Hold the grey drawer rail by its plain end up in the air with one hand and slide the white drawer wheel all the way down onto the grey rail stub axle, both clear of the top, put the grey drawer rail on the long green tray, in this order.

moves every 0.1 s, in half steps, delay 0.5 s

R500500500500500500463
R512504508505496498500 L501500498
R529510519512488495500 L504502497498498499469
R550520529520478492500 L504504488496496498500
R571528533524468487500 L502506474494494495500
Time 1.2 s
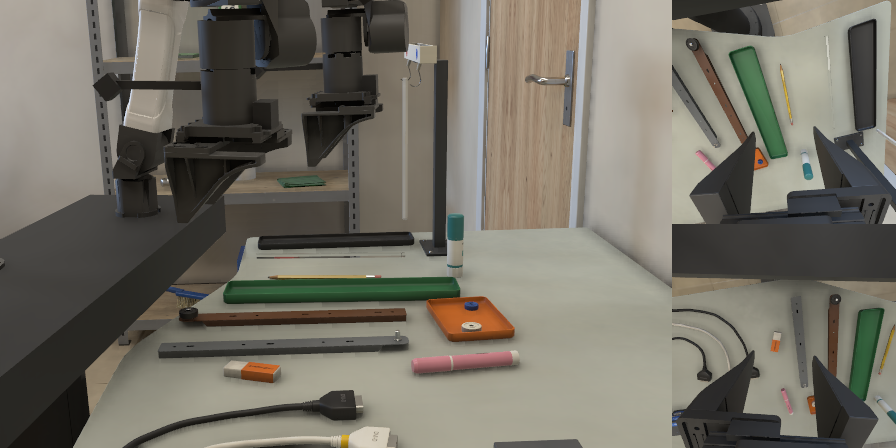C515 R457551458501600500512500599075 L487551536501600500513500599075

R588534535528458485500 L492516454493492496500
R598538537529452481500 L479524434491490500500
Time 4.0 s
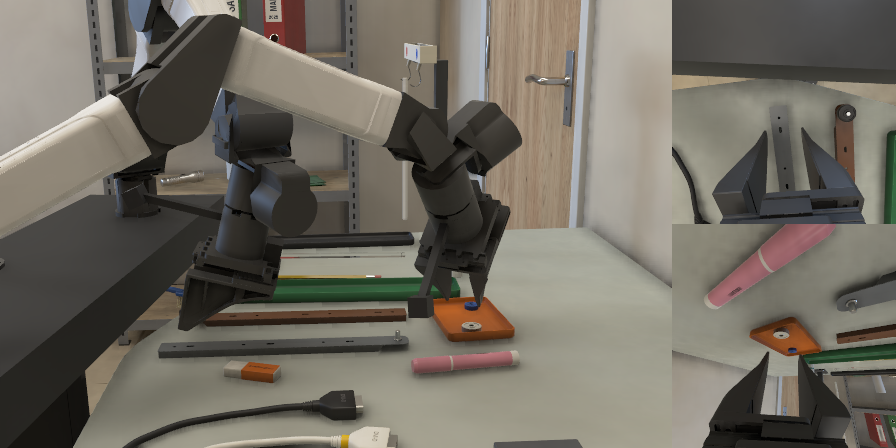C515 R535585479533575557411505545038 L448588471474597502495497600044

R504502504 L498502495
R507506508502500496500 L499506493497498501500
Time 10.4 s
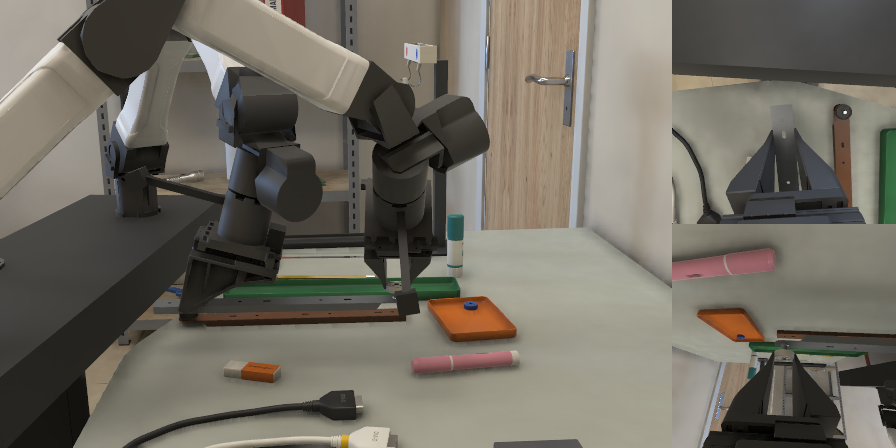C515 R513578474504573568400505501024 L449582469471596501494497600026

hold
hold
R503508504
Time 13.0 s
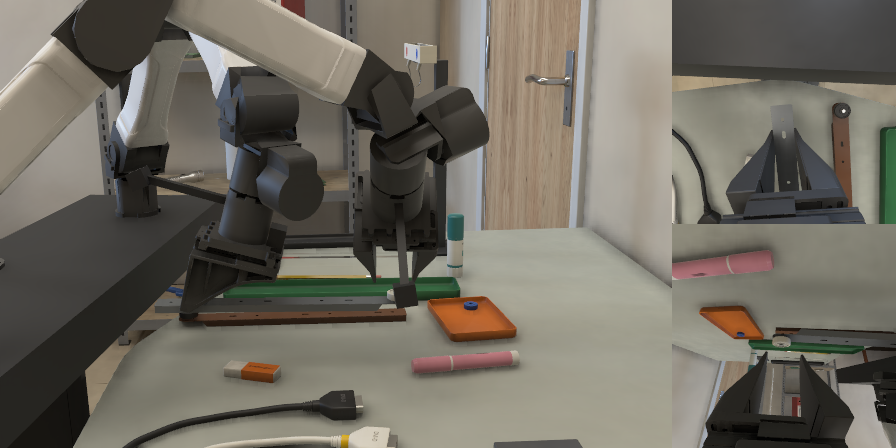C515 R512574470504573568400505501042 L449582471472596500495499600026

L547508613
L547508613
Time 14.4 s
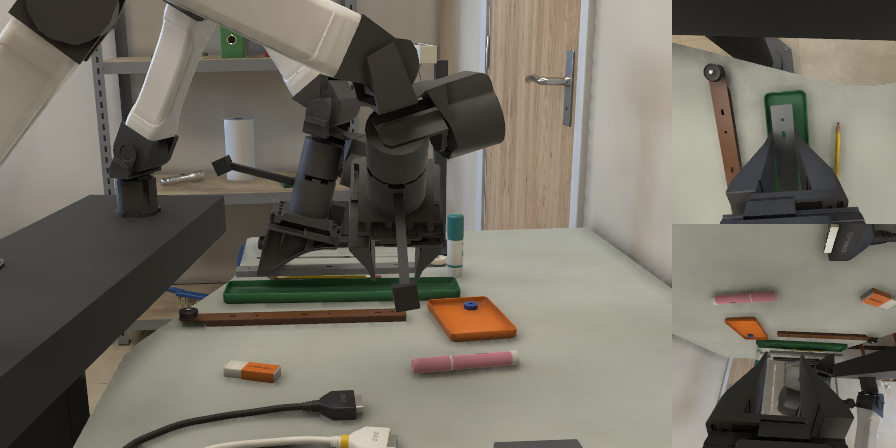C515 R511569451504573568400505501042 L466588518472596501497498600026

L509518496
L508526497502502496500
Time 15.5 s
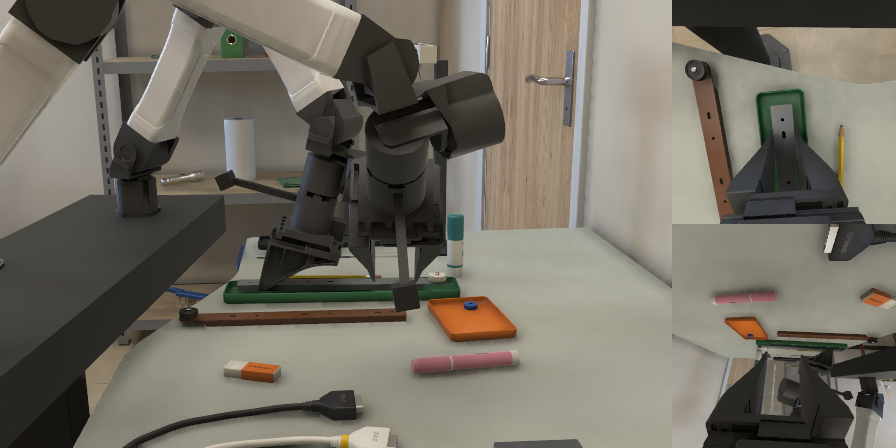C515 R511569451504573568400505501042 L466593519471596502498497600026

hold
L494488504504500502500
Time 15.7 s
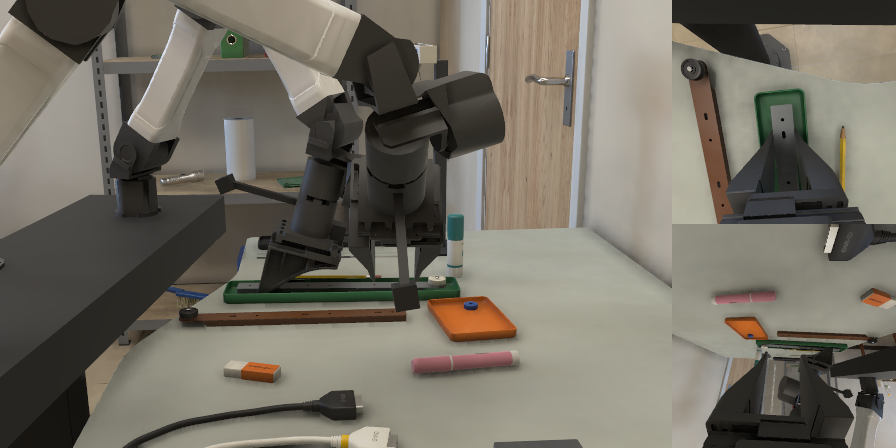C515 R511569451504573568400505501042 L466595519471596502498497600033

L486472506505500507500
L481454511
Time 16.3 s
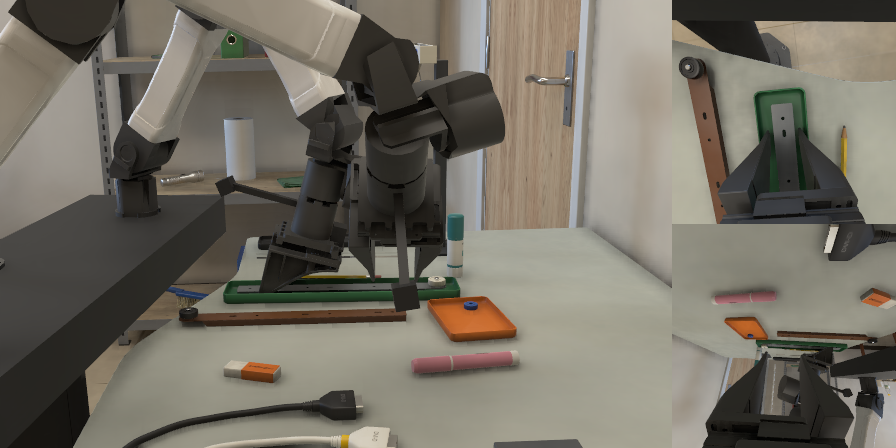C515 R511569451504573568400505501042 L467595519471596502498497600037

L429410545502502505500
L438426539501502503500
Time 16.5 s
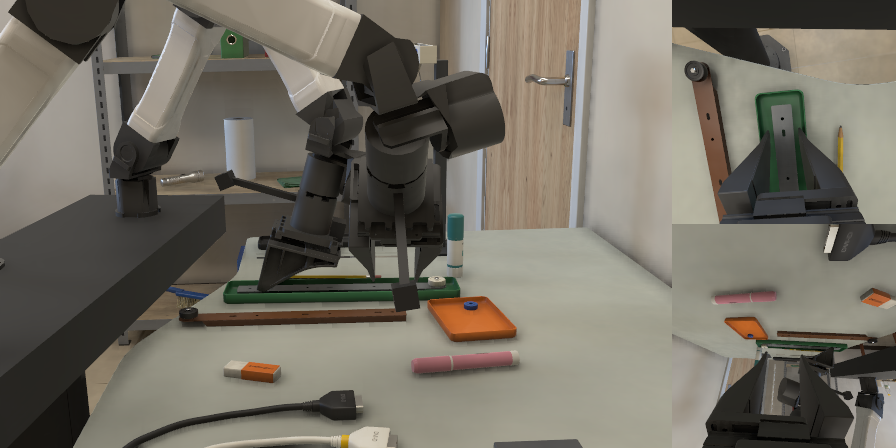C515 R511569451504573568400505501042 L466592519471596503498497600037

L452442530502502501500
L470464521
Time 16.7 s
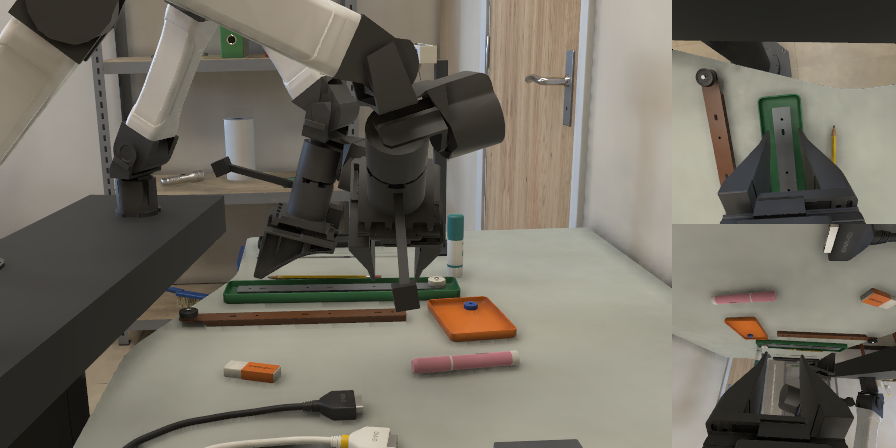C515 R511569451504573568400505501042 L465587520471596502498497600037

hold
hold
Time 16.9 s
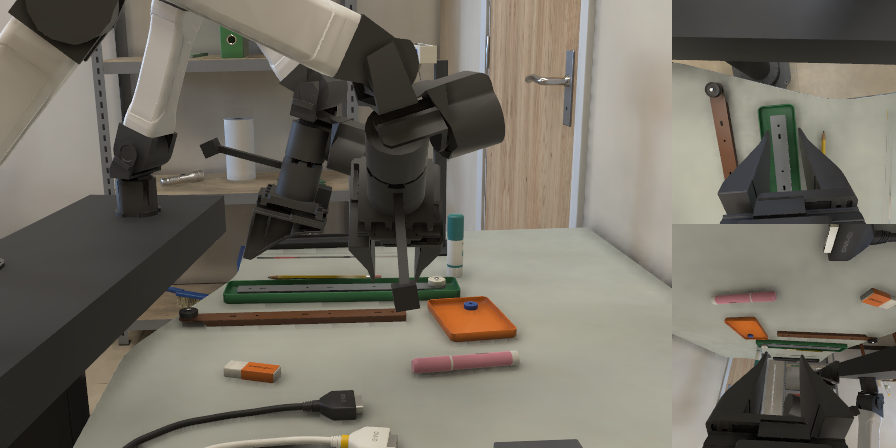C515 R511569451504573568400505501042 L461580523471596502497497600037

hold
hold
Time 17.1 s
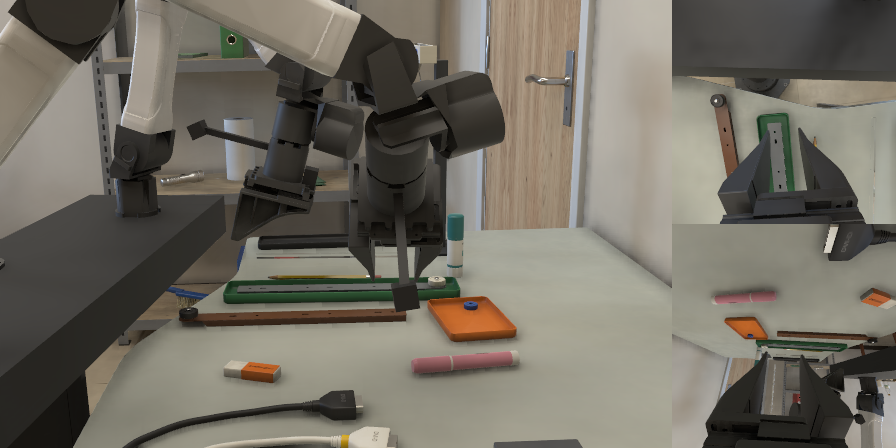C515 R511569451504573568400505501042 L456574525472596502497497600037

hold
hold
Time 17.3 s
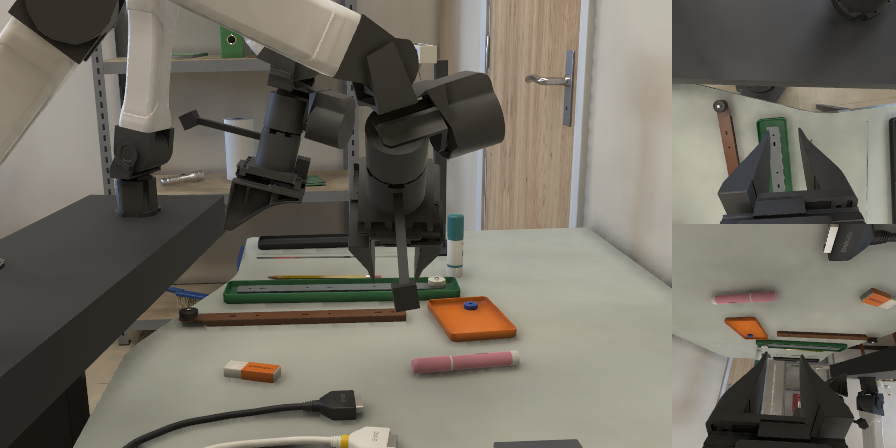C515 R511569451504573568400505501042 L454572526472596502497497600037

hold
hold
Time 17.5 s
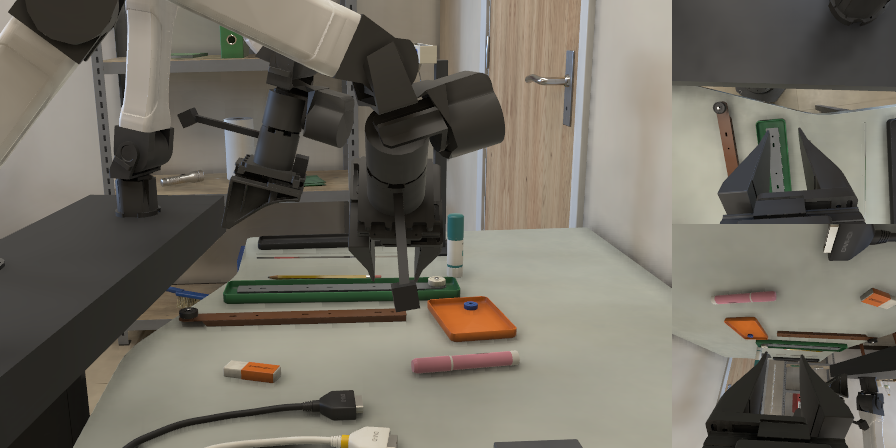C515 R511569451504573568400505501042 L454571527472596502497497600037

hold
hold
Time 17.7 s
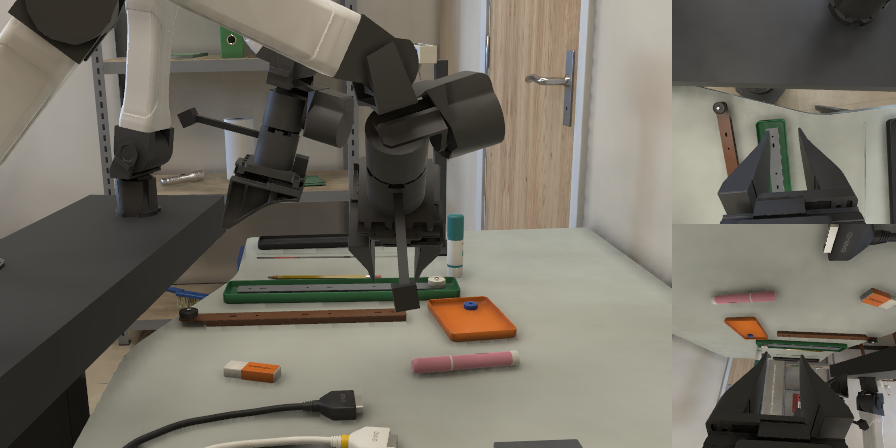C515 R511569451504573568400505501042 L454571527472596502497497600037

hold
hold
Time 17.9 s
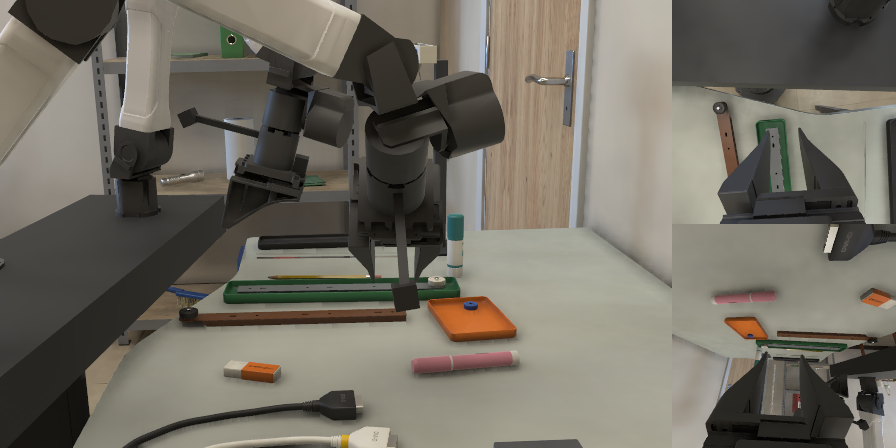C515 R511569451504573568400505501042 L454571527471596502497497600037

hold
hold
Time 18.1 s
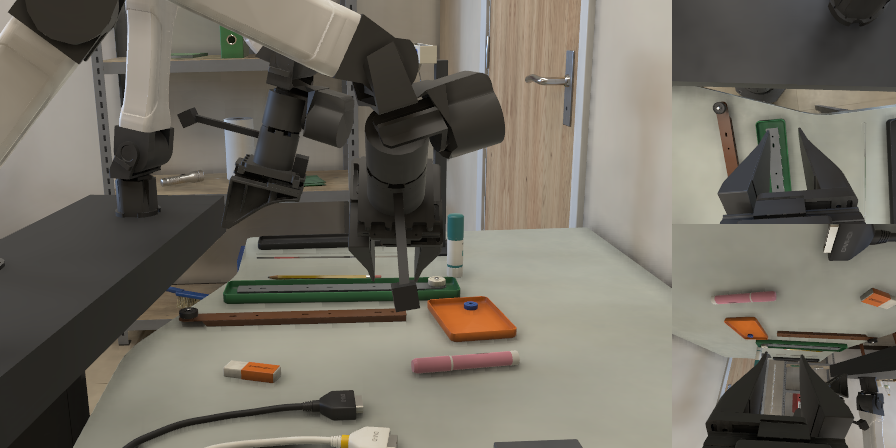C515 R511569451504573568400505501042 L454571527471596502497497600037

done
